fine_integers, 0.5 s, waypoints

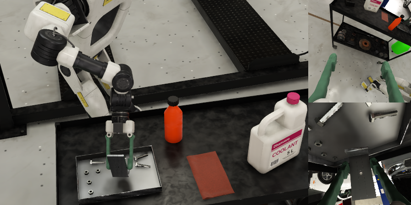R 583 -658 1036, 36 -63 -69, 90 44 6, 59. L 431 483 1250, 44 -60 -66, -66 -72 22, 124. Camera 1349 -1567 2253, -43 65 -62, 85 53 -3
58293,-65777,103595,12870,20086,-4708,5899,43141,48288,125037,23726,-7895,9162,12400

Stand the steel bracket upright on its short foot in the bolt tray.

56818,-66293,99937,11451,19880,-5572,4941,43140,48297,125006,23727,-7901,9147,12400
